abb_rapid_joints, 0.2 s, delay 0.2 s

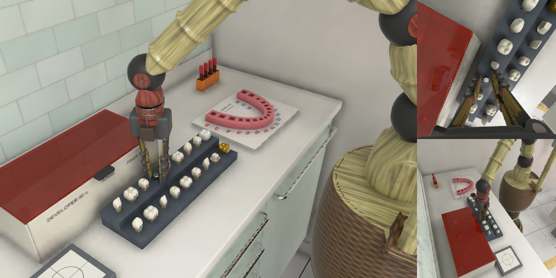R joints -27 22 25 89 0 44 -91, 563 274 71, 0 0 -100, -88 -48 0, 27. Torso joints 257. Camera 30 828 710, 45 -68 -58, -83 -56 0
MoveAbsJ [-27.2,21.9,24.6,89.2,0.1,43.8,-91.5], vmax, fine, tool0;
g_MoveTo 26.8;
Set_torso [257.1];

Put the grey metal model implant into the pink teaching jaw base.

g_MoveTo 0.0;
